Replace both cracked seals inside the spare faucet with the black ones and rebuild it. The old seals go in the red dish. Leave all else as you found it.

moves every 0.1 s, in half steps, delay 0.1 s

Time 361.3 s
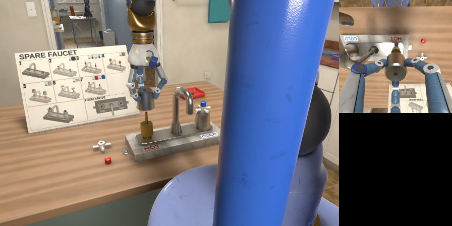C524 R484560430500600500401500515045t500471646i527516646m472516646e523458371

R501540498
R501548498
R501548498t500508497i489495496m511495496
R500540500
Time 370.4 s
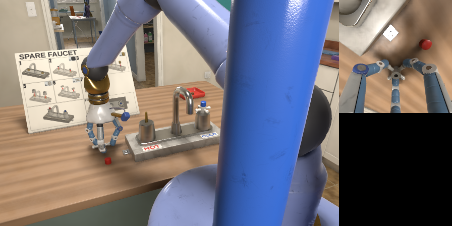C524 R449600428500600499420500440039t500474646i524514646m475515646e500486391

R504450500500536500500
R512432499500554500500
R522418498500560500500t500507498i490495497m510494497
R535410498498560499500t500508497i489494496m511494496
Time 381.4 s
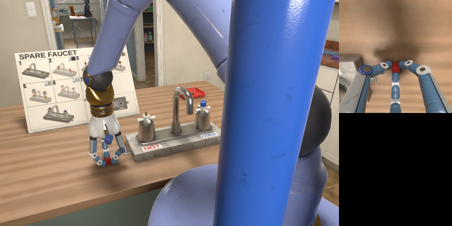C524 R456602409500600499401500515016t500484647i514508647m486508647e499476380

Rt500502499i496498498m504498498
Rt500505497i492496496m508496496
Rt500507495i489494493m511494493
Rm510495494
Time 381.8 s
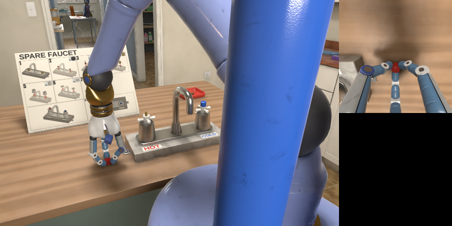C524 R456602409500600499401500515014t500485646i513507647m488507647e499476380

Rt500507497i490495495
Rm509496495
hold
hold
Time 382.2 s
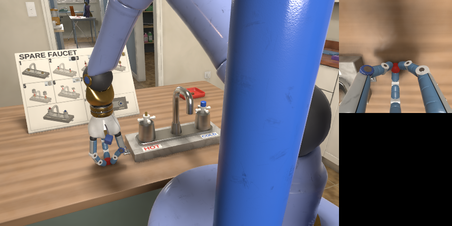C524 R456602409500600499401500515013t500485646i513508646m488507646e498476380

R502490501
R502476501
R502456501
R505440503
R513426509
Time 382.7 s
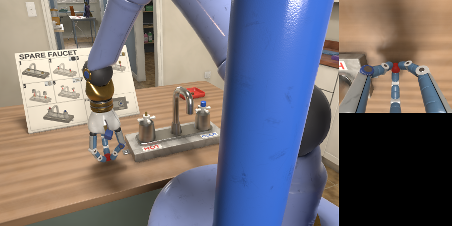C524 R456596409500600500401500515013t500485646i513508646m488507646e502471377

R525414518
R536410526
R547412534
R559418543499500497500
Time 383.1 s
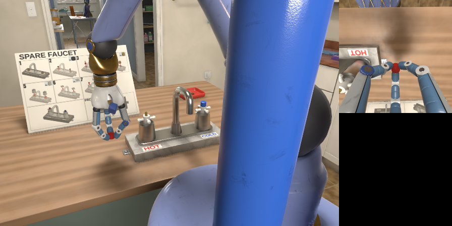C524 R462578414499600500401499515013t500485646i513508646m488507646e513463372

R566428546
R565444548
R563458547
R555478541i490494495m509497496
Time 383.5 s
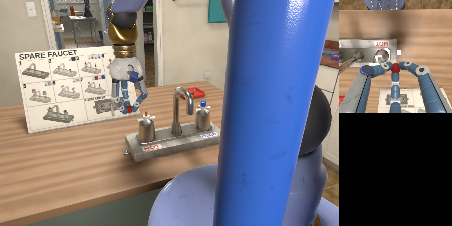C524 R476563423500600499401500515013t500485646i513508646m488507646e521458371

R544494532
R526506519501498498500
R511510508
hold
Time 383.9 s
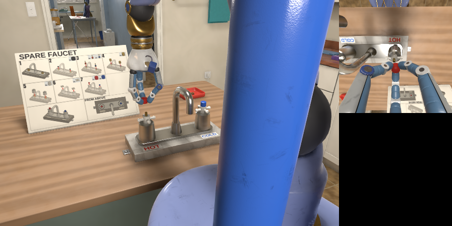C524 R484563429500600499401500514013t500485646i513508646m488507646e524459372

hold
R500500500
hold
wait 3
R501516503
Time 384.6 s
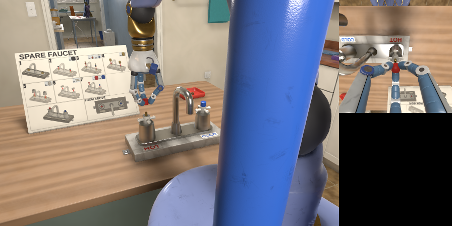C524 R484563429501600500401501514013t500485646i513508646m488507646e523459372

R500530504
R499530506
R500520504
R499510502
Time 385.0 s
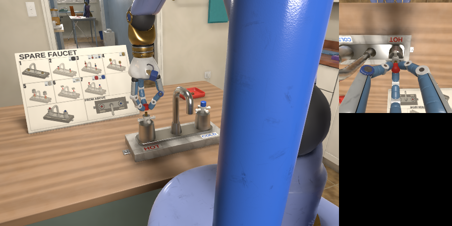C524 R484569430501600500401501514013t500485646i513508646m488507646e522461375

R500504500
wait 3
R500500500
R500502500
R500506500
